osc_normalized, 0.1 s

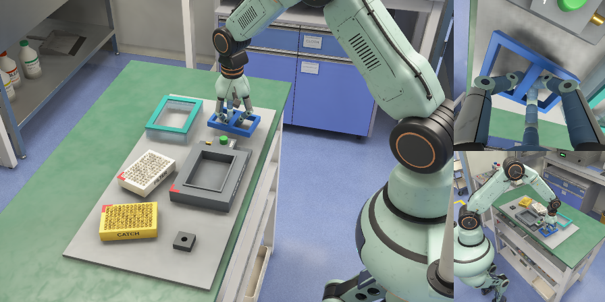R 444 -243 47, 0 0 -100, 99 -14 0, 9, tips 0 -17 145, 5 9 142, -5 9 142. Base. Camera 137 881 901, 21 -74 -64, -96 -27 -1

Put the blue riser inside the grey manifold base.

[0.001, 0.011, 0.046, 0.000, 0.000, 0.021, 0.71, 0.000, 0.000, 0.000, 0.000, 0.000, 0.000, 0.000, 0.000, 0.000, 0.000, 0.000, 0.000]
